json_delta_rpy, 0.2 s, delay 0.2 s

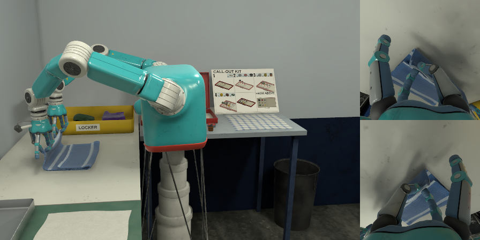R 522 -121 83, -1 1 -100, -100 2 1, 0, tips 0 -2 122, 75 0 122, 0 11 121, -76 0 122. L 522 134 83, -1 0 -100, 100 -1 -1, 0, tips 0 2 123, 75 0 122, 0 -12 121, -76 0 122. Base. Camera 95 1533 573, -8 -96 -26, -100 8 0

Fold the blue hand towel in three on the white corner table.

{"right": {"position": {"x": -41.4, "y": 0.5, "z": -6.6}}, "left": {"position": {"x": -40.7, "y": -0.4, "z": -6.4}}}
